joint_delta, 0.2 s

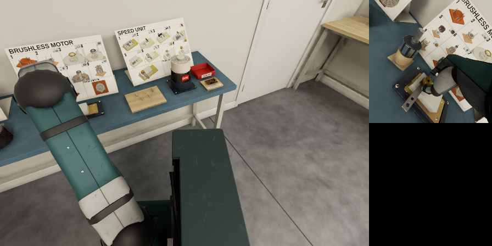R joints 55 39 81 22 0, 470 -549 65, 1 -1 -100, 58 -81 2, 14, tips 16 27 125, 15 67 126, 7 45 69. Torso joints 490. Base. Head -92 48. Camera -63 94 641, -2 -67 -74, -100 4 0

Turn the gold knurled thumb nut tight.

R500500500500500501t490500500i509500500m500500500 B500500500 E501500
